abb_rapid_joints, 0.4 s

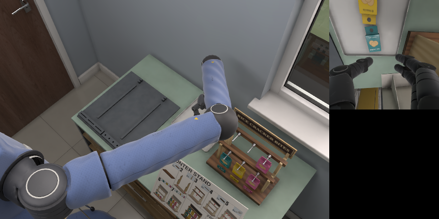R joints 84 35 -111 69 -80 10 -133, 808 -375 150, -27 -4 -96, -21 -97 10, 58, tips 0 -41 176, 15 39 179, -15 40 178. Torso joints 898. Base. Camera 19 -694 1620, 43 31 -85, 52 -85 -4
MoveAbsJ [83.5,35.0,-110.5,69.0,-79.6,10.0,-133.1], vmax, fine, tool0;
g_MoveTo 58.0;
Set_thumb [0.0,-41.1,176.3];
Set_index [15.2,39.2,178.5];
Set_middle [-15.2,39.7,178.1];
Set_torso [897.9];
Set_base [0.0,0.0,0.0];

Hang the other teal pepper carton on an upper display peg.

MoveAbsJ [79.2,21.9,-117.5,46.2,-81.0,21.4,-145.3], vmax, fine, tool0;
g_MoveTo 58.3;
Set_thumb [0.0,-40.9,176.4];
Set_index [15.2,39.2,178.6];
Set_middle [-15.2,39.9,178.1];
Set_torso [902.3];
Set_base [0.0,0.1,0.0];
